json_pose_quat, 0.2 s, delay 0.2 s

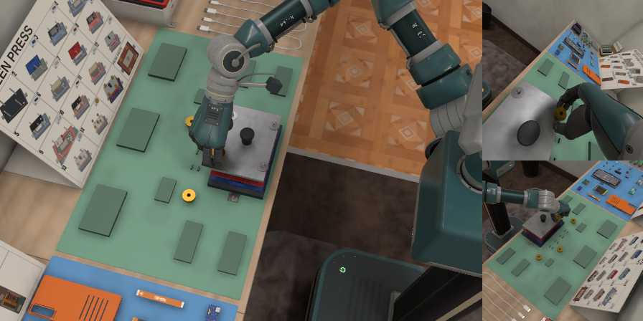R 525 -41 86, 1 -1 -100, 6 100 0, 29, tips 15 24 125, 25 66 125, 6 68 125, -10 42 56, -22 41 51. Base. Camera 351 498 1051, 11 -48 -87, -97 -26 2
{"arm": {"position": [0.525, -0.041, 0.086], "rotation": [0.006, 0.028, 1.000, -0.002], "gripper": 0.029, "thumb": [0.015, 0.024, 0.125], "index": [0.025, 0.066, 0.125], "middle": [0.006, 0.068, 0.125], "ring": [-0.010, 0.042, 0.056], "little": [-0.022, 0.041, 0.051]}, "base": [0.000, 0.000, 0.000]}

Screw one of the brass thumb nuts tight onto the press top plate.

{"arm": {"position": [0.524, -0.041, 0.086], "rotation": [0.003, -0.411, 0.911, -0.006], "gripper": 0.037, "thumb": [0.015, 0.020, 0.124], "index": [0.024, 0.072, 0.125], "middle": [0.006, 0.072, 0.125], "ring": [-0.010, 0.042, 0.062], "little": [-0.021, 0.040, 0.056]}}
